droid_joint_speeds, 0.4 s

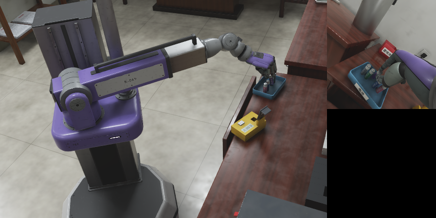R joints -99 93 122 -35 -48 48, 0 755 68, 8 28 -95, 40 87 29, 0, tips 15 38 122, 16 61 122, 6 33 79, -8 29 70, -16 30 60. Torso joints 500. Camera 1146 284 990, -75 2 -66, 13 98 -12

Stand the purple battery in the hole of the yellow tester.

[0.03, 0.21, -0.025, -0.02, -0.23, -0.07, 1.00, 0.000, 0.000, 0.000, 0.000, 0.000, 0.000, -0.001, -0.002, -0.010, 0.000, 0.000, -0.008, -0.001, 0.003, -0.002, 0.000]
